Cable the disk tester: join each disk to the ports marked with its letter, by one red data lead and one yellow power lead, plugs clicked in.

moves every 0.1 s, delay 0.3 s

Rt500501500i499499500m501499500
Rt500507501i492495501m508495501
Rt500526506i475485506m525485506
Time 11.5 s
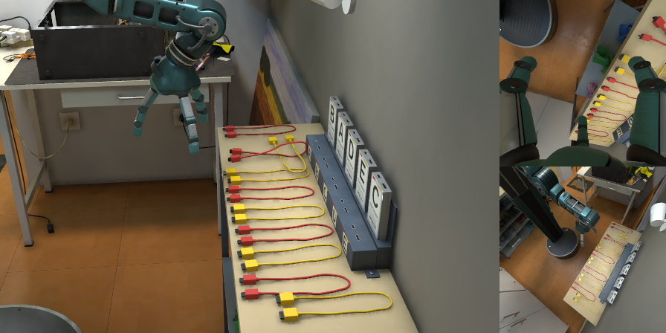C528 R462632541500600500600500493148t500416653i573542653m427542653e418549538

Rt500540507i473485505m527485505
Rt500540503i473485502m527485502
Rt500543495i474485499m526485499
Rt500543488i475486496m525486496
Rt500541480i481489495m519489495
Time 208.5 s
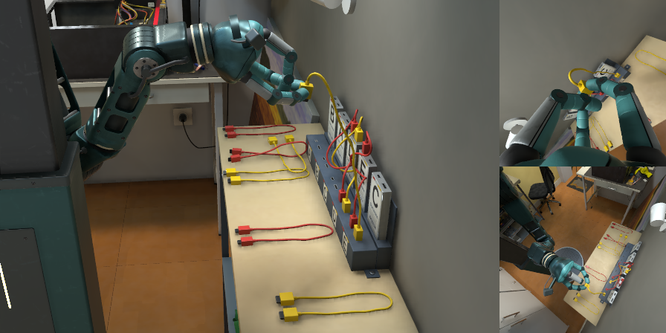C528 R518582477586551507449586496015t500522624i513508650m491505649e421619488

R495518502500497494500
R493533501502497496500
R491543501504499498500
R490547501506500499500
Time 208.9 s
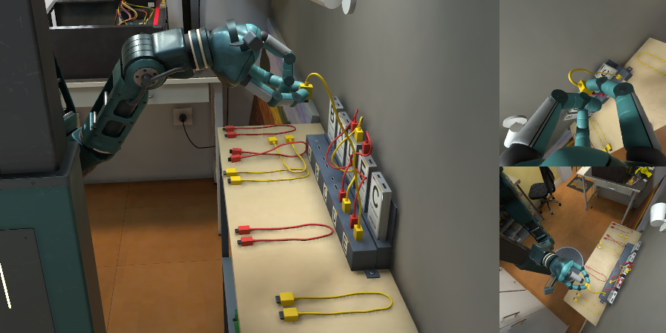C528 R518584478588546508454589494015t500522625i513508650m491505649e418620489

R489549502507501500500
R490549502507502501500
R491548502507503503500
R491548502507503504500
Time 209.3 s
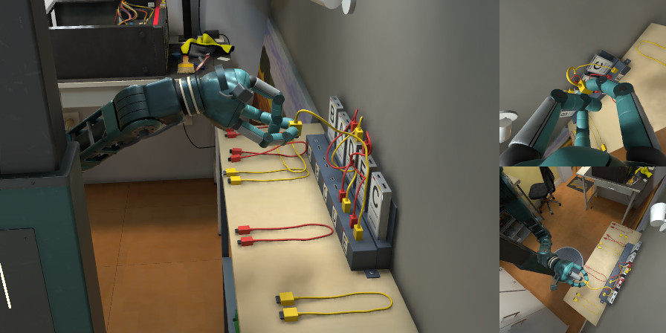C528 R514602478589543513456590500015t500522624i513508650m491505649e403622495

R491548502506503504500
R491548502505504503500
R491548502505504503500
R491548502505503503500
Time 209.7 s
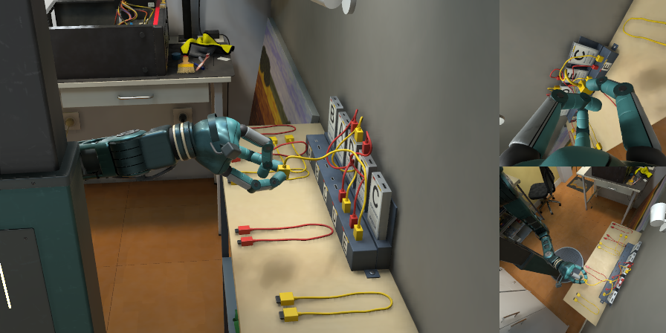C528 R510622479588546514453588511015t500522624i513508650m491505649e392622500

R492546502504503502500
R493543502503503499500
R495537502502504496500
R496529501501505494500
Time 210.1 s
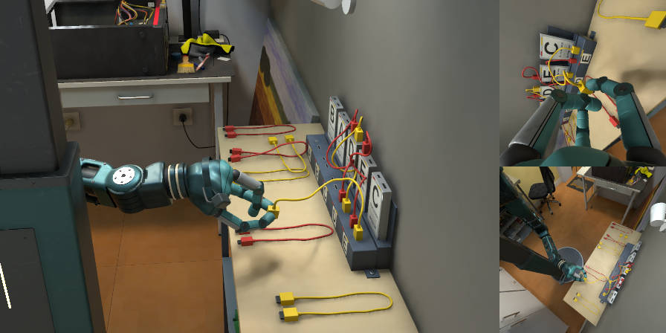C528 R506643480587548513450584520015t500522625i513508650m491505649e387621502

R497519500500504495500
R498512499500503497500
hold
hold
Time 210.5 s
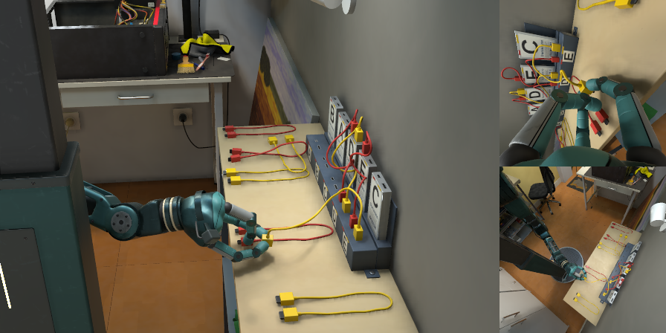C528 R504657481590543509456586525015t500522624i513508650m491505649e388621501

hold
R500500500
Ri497498496m504497495
Ri511506498m489506498
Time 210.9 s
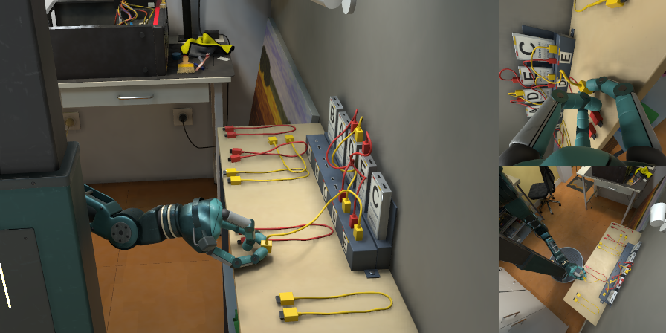C528 R504659481591541508458587526015t500522625i513508650m491505649e388621501

hold
Ri511506497m489506498
Ri506504501m489507501
Ri505503505m494503503
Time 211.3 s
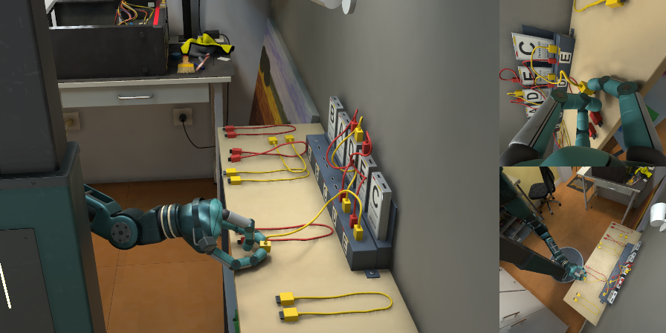C528 R504659481591541508458587525022t500522624i518510648m487508647e388621501

Ri499500505m498501503
Ri496497504
Ri495497504
Ri496498502
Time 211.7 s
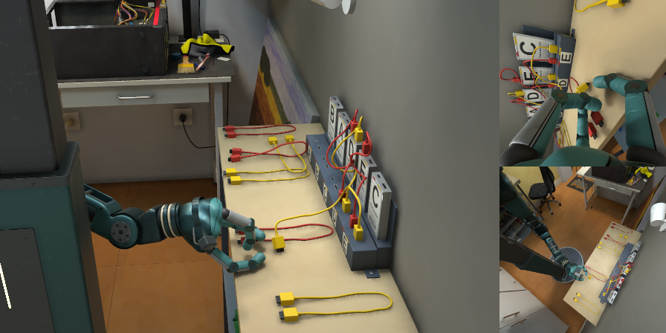C528 R503659481591541508458587525036t500522625i524514649m475514648e388621501

Ri499500500m501500501
Ri502501499m501499502
Rm501499502
R500499500m501499502
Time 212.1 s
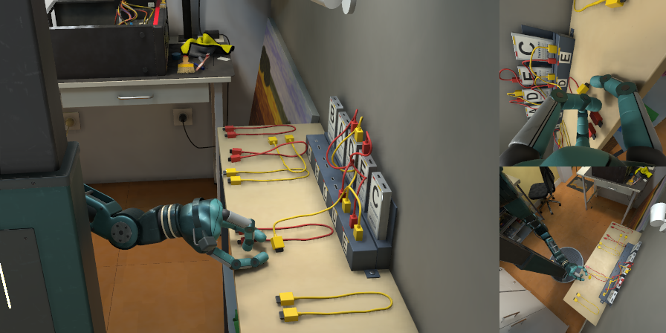C528 R504659481591541508458587525031t500522624i519511653m477514649e388621501

R497497500
R494493499
R489487499
R487480499
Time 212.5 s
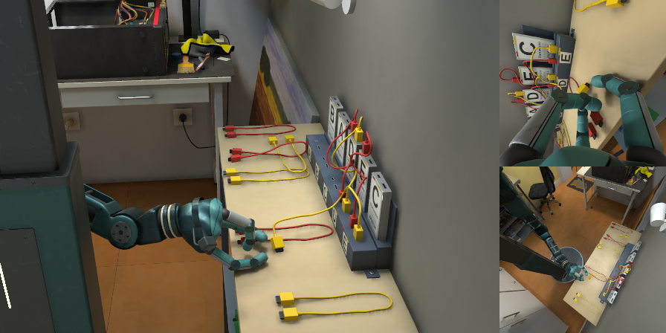C528 R503659481591541508458587525032t500522624i521512652m477513652e388621501

R488475499
R491473499
R495482499
hold
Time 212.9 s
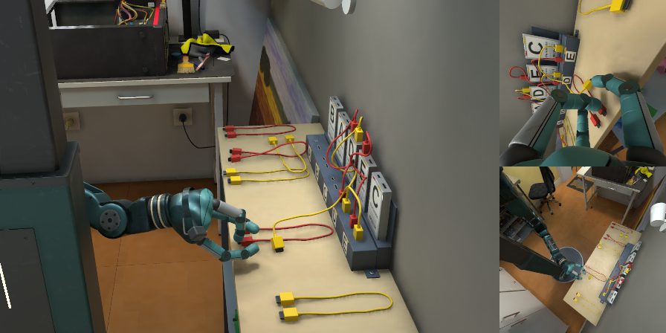C528 R499653480591541508458587525032t500522625i522513652m478513652e383620503

hold
hold
R501494501497497498500
R501487503494494497500
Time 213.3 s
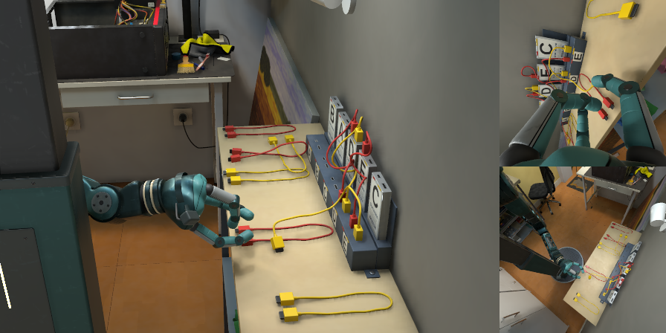C528 R497647480591541508458587526032t500522624i522513652m478513652e379619505

R504479510491490496500
R508473518489488495500
R512475527489487494500
R514480533489487493500
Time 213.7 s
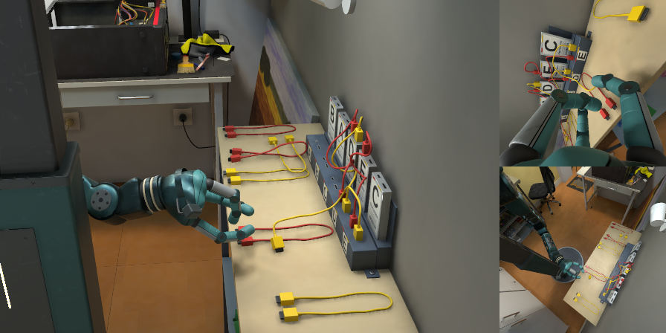C528 R497643481591539511459590518032t500522625i522513652m478513652e380619506

R513486531489487493500
R511490525489488494500
R507494517490489495500
R504495510493491496500
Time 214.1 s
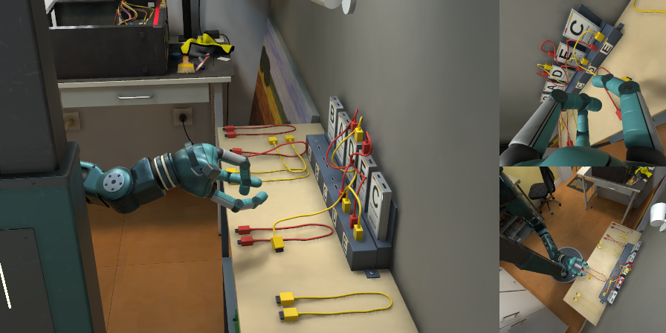C528 R503633493592534521466594496032t500522624i522513652m478513652e382620503

R502497504496495498500
R501499501
hold
hold
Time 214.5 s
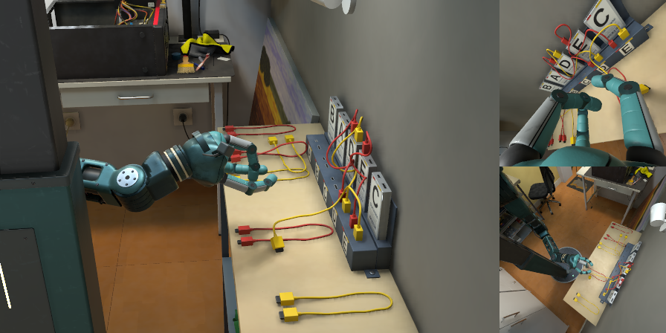C528 R506630499590531530474594479032t500522625i522513652m478513652e387621501

hold
B493500500
B482500500
B469500500
B457500501
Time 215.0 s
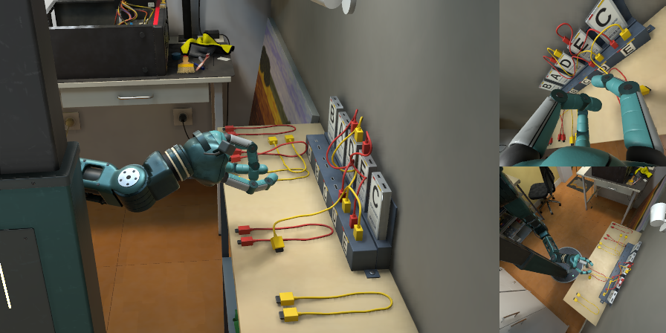C528 R506630500590532530474594479032t500522625i522513652m478513652e388621501

B447500501
B440500501
B436500501
B434500501
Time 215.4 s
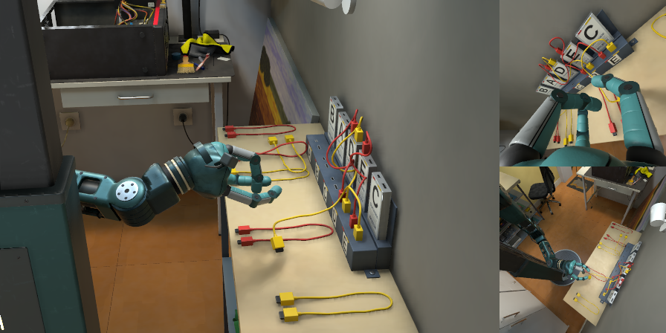C528 R507630486590532530474594478032t500522624i522513652m478513652e389621489

B435500501
B440500501
B446500501
B455500501
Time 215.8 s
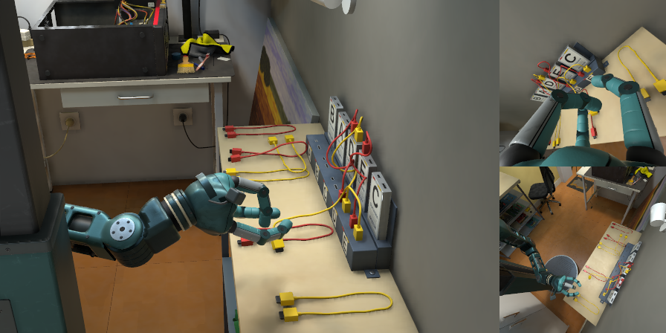C528 R510630459590532530474594479032t500522625i522513652m478513652e392621463

B467500501
B479500500
hold
hold
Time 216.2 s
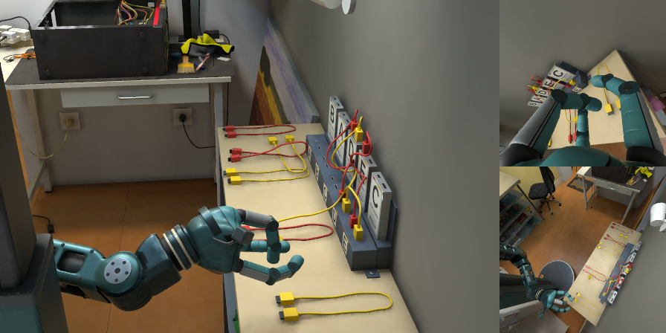C528 R512630437590531531474594479032t500522624i522513652m478513652e394621440

hold
hold
hold
hold
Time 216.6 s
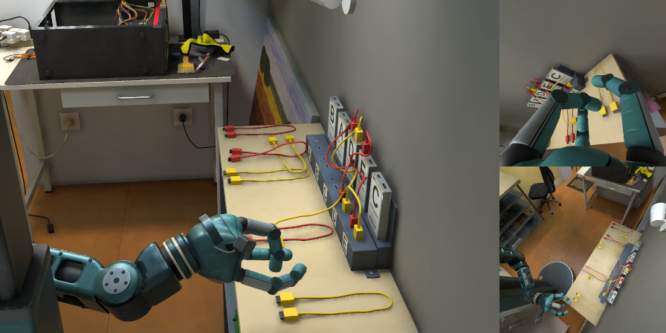C528 R512630434590532531474594478032t500522625i522513652m478513652e395621435

hold
hold
hold
hold
